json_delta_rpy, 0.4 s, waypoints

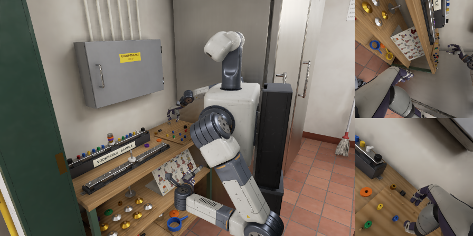R 541 -513 120, 11 -2 -99, 98 -17 12, 46, tips 16 16 124, 23 77 125, 6 77 125, -10 40 66, -21 39 59. L 215 -45 53, -29 -92 26, -64 38 66, 96, tips 15 12 123, 21 -106 124, 4 -106 125, -13 -107 122, -28 -104 102. Base. Camera -85 813 662, 38 -86 -34, -92 -39 -4

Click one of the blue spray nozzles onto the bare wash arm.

{"right": {"position": {"x": 5.5, "y": 3.0, "z": -59.2}, "rotation": {"roll": 0.0, "pitch": -0.1, "yaw": 0.5}, "grip": 0.47, "thumb": {"thumb_x": -0.1, "thumb_y": 0.1, "thumb_z": 0.0}, "index": {"index_x": 0.0, "index_y": -0.1, "index_z": 0.0}, "middle": {"middle_x": 0.0, "middle_y": 0.4, "middle_z": 0.0}, "ring": {"ring_x": -0.1, "ring_y": 0.0, "ring_z": -0.6}, "little": {"little_x": 0.3, "little_y": 0.1, "little_z": 0.1}}, "left": {"position": {"x": 0.2, "y": -0.3, "z": 0.1}}, "base": {"forward": -0.1, "left": -0.1, "turn_left": 0.0}}
